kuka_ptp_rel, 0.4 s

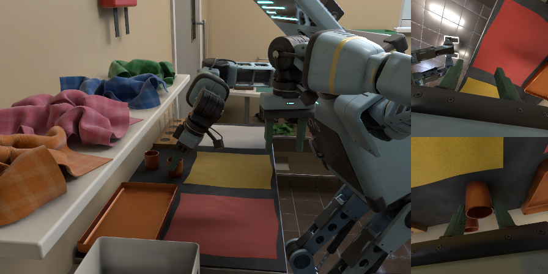R joints 123 6 -97 88 -115 89 -78, 574 10 43, 48 -15 -86, 31 95 0, 46. L joints -7 114 63 131 120 -95 -34, 345 292 188, 0 1 -100, 100 -9 0, 59. Torso joints 386. Base. Camera 645 1041 498, -15 -93 -34, -99 16 -1

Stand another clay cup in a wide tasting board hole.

R: PTP_REL {A1 0.71, A2 0.06, A3 0.52, A4 0.05, A5 0.68, A6 0.52, A7 -0.34}
R: GRIP(38.2)
